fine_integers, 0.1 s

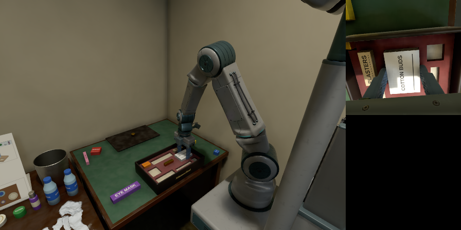R 429 9 56, 0 0 -100, -100 -1 0, 54. Base. Camera -130 566 638, 69 -59 -41, -64 -77 2
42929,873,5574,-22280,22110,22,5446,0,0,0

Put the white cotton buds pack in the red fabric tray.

42932,883,5468,-22275,22119,10,6946,2,4,-4
